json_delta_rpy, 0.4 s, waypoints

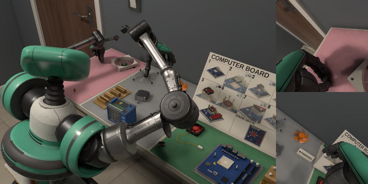R 501 -103 279, -1 0 -100, 100 0 -1, 96, tips 15 -12 123, 21 106 124, 4 106 125, -13 107 122, -28 104 102. L 676 498 18, 0 0 -100, -50 -87 0, 13, tips 15 -31 124, 24 -60 126, 6 -59 126, -10 -40 65, -21 -39 59. Base. Camera -281 -799 901, 57 59 -58, 70 -71 -3

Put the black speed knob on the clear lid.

{"right": {"position": {"x": -0.1, "y": 0.1, "z": 0.0}}, "left": {"position": {"x": -1.5, "y": -1.5, "z": 54.8}, "grip": 0.00, "thumb": {"thumb_x": 1.2, "thumb_y": -15.5, "thumb_z": -4.7}, "index": {"index_x": -0.9, "index_y": 7.0, "index_z": -3.2}, "middle": {"middle_x": -0.1, "middle_y": 8.1, "middle_z": -4.2}, "ring": {"ring_x": 0.0, "ring_y": 0.0, "ring_z": -4.1}, "little": {"little_x": 0.9, "little_y": -0.6, "little_z": -3.9}}}
